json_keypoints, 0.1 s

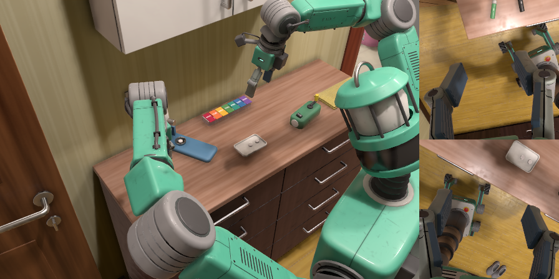R 456 -126 369, 19 2 -98, 4 -100 -1, 76. L 528 210 298, 11 -8 -99, -26 -96 5, 54. Base. Camera -24 661 1023, 47 -56 -68, -78 -63 -2
{"right": {"points": [433.9, -128.0, 486.4, 454.4, -77.6, 369.2, 458.3, -173.5, 367.9]}, "left": {"points": [514.7, 220.0, 416.4, 518.5, 174.9, 299.3, 537.8, 245.9, 295.8]}, "base": [0.0, 0.0, 0.000]}

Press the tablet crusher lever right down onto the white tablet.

{"right": {"points": [469.3, -118.3, 458.5, 503.0, -85.1, 344.7, 506.8, -140.9, 343.3]}, "left": {"points": [531.9, 183.9, 387.8, 546.1, 151.8, 271.8, 559.7, 182.6, 269.8]}, "base": [0.1, 0.3, 0.000]}
